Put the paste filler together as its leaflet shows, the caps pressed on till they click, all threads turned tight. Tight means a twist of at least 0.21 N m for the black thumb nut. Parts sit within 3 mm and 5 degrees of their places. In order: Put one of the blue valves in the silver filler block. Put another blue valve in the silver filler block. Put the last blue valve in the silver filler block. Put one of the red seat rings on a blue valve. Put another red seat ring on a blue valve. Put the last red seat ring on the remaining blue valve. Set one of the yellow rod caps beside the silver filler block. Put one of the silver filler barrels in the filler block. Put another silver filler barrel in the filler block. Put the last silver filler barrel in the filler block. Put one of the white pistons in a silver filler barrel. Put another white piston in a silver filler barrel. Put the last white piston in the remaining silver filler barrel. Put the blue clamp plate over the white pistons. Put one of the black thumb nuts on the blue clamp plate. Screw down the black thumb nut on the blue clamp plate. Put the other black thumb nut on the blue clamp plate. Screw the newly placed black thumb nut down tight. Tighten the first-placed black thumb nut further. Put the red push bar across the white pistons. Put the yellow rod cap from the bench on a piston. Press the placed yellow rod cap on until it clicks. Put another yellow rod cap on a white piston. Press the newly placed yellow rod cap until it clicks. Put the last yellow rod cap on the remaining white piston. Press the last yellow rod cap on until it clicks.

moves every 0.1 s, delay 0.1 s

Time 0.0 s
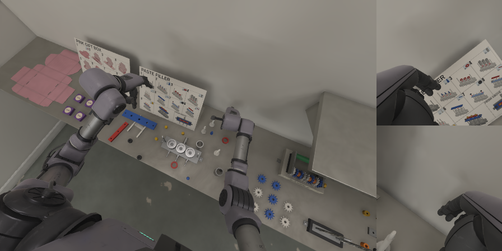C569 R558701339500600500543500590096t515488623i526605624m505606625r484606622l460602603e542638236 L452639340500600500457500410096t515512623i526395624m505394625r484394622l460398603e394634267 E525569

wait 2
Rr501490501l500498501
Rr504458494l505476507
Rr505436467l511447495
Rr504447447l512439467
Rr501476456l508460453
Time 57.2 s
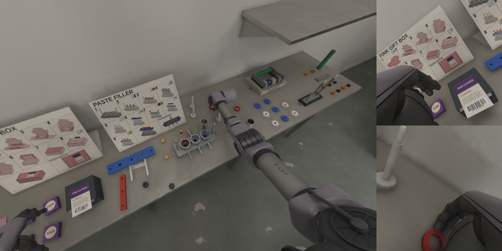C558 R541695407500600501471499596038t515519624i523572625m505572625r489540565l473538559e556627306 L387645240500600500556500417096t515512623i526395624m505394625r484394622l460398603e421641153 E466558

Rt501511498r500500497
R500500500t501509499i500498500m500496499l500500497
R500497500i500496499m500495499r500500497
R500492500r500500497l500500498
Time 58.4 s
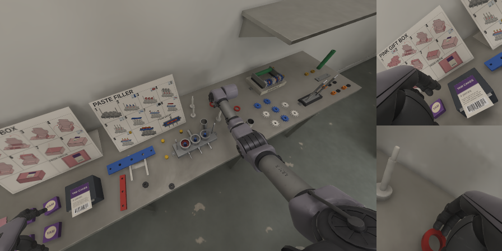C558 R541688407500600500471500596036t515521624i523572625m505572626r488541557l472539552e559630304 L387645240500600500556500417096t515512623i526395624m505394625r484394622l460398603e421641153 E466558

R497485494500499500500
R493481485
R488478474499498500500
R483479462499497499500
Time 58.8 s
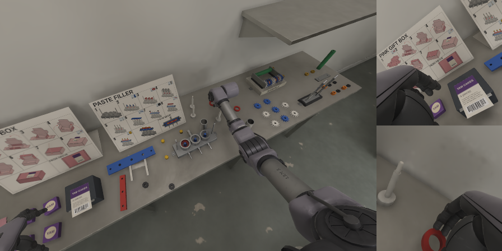C558 R538680401500600500469500595036t515521624i523572625m505572626r488542556l472540551e563636299 L387645240500600500556500417096t515512623i526395624m505394625r484394622l460398603e421641153 E466558

R478480453499496499500
R476485448499496500500
R474488445499496500500
R474492444499495500500
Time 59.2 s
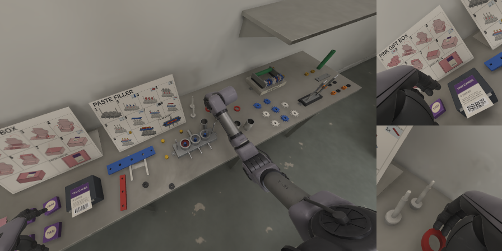C558 R527672377501600501463500593036t515521624i523572625m505572626r488542556l472540551e566647285 L387645240500600500556500417096t515512623i526395624m505394625r484394622l460398603e421641153 E466558

R473494444498495500500
R474497445498496500500
R474499446499496500500
R476503450499496500500
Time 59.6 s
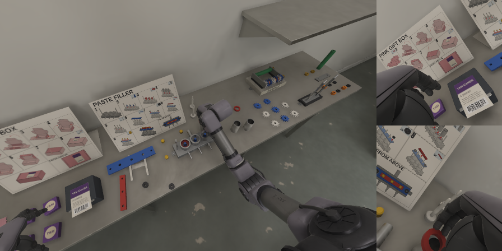C558 R518671357501600500459500591036t515521624i523572625m505572626r488542556l472540551e560655268 L387645240500600500556500417096t515512623i526395624m505394625r484394622l460398603e421641153 E466558

R478506455498496499500
R483510466498497499500
R487512475499498500500
R494513486
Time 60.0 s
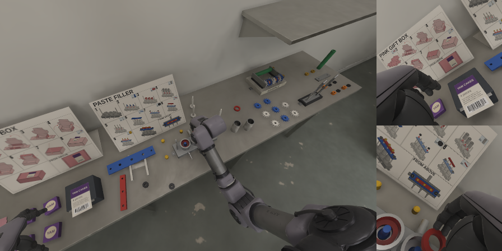C558 R510675341502600499455502589036t515521624i523572625m505572626r488542556l472540551e550658253 L387645240500600500556500417096t515512623i526395624m505394625r484394622l460398603e421641154 E466558

R498512494
R499507499
hold
R500501500
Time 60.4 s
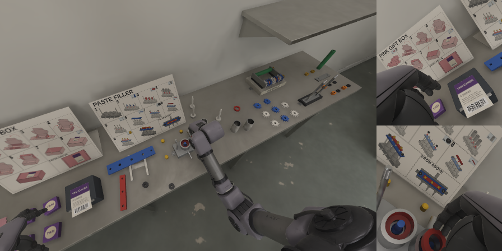C558 R509678340502600499455502589036t515521624i523572625m505572626r488542556l472540551e550659251 L387645240500600500556500417096t515512623i526395624m505394625r484394622l460398603e421641153 E466558

hold
hold
R501501500501500500500
R501503500
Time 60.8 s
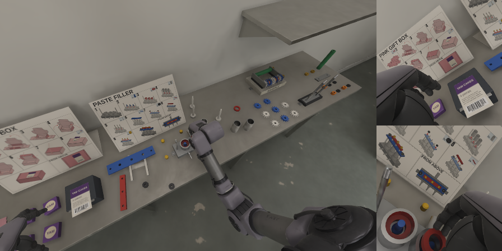C558 R510678340502600499455502589036t515521624i523572625m505572626r488542556l472540551e550659250 L387645240500600500556500417096t515512623i526395624m505394625r484394622l460398603e421641153 E466558

R501504500501500500500
R501504500
hold
R500502500
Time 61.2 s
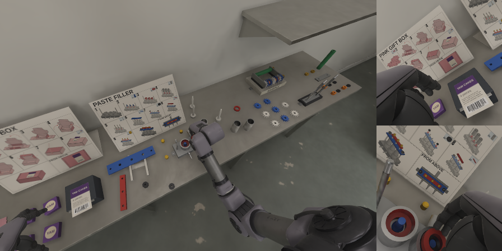C558 R510680340502600500455501589036t515521624i523572625m505572626r488542556l472540551e551659249 L387645240500600500556500417096t515512623i526395624m505394625r484394622l460398603e421641153 E466558

R500501500
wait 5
R500501500
hold
hold
Rt500504500i500498500m500498500
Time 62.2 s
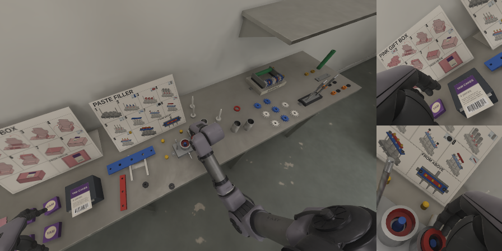C558 R510680340502600500455501589036t515521624i523572625m505572625r488542556l472540551e551659249 L387645240500600500556500417096t515512623i526395624m505394625r484394622l460398603e421641153 E466558

Rt500501500i500501500m500500501
Rt500499500m500501500
hold
Rt500499500i500501500m500502500
